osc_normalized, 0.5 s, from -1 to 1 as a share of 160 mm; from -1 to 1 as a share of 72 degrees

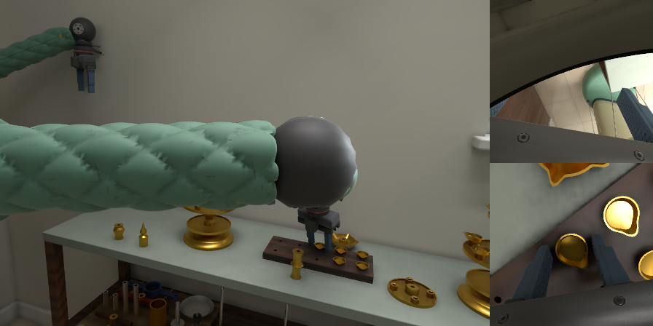R 936 -334 37, 28 3 -96, 9 -100 0, 46. L 561 521 431, 0 0 -100, 0 -100 0, 110. Base. Camera 150 -852 500, 65 72 -24, 75 -66 6

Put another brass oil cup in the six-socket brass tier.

[0.002, -0.001, 0.010, 0.000, 0.000, 0.000, 1.00, 0.000, 0.000, 0.000, 0.000, 0.000, 0.000, -1.00, 0.000, 0.000, 0.000]
